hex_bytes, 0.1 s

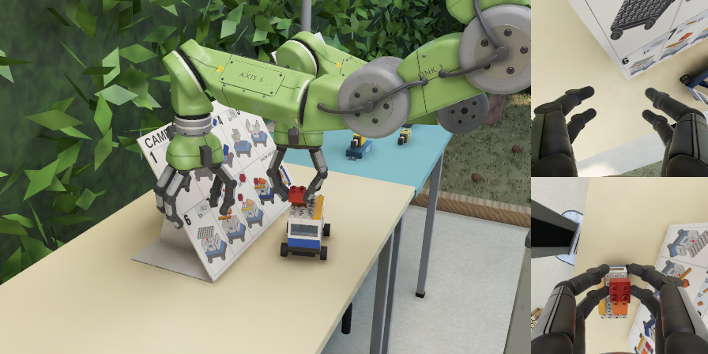R 62 477 1010, -2 99 -16, -99 1 15, 25, tips 19 -21 147, 18 20 147, -18 22 147, -18 -22 147. L -119 469 916, -1 100 1, 83 0 55, 71, tips 18 43 146, 18 -43 145, -18 -43 145, -18 43 145. Base. Camera 629, 0 40 92, 100 0 0

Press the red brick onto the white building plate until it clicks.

7FC7FF804800800800CD980080080080080080080080080080080D80080080080080080080070E800800800800800800800800800800800800800800800
